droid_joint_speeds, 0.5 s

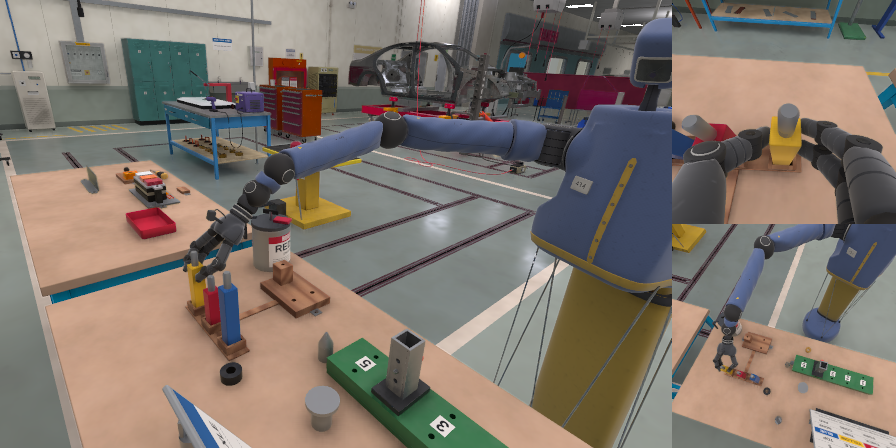R joints 95 27 -113 49 -31 9 -165, 1246 -286 129, 67 23 -70, 32 -95 -1, 28, tips 0 -25 176, 15 26 178, -15 26 178. Torso joints 822. Base. Camera 1261 673 657, -36 -85 -39, -93 38 5

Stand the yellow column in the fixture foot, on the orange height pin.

[0.12, 0.00, -0.11, 0.05, 0.00, 0.05, 0.10, 0.92, 0.000, 0.000, 0.000, 0.000, 0.000, 0.000, 0.000, 0.000, 0.000, 0.003, 0.000, 0.000, 0.000]
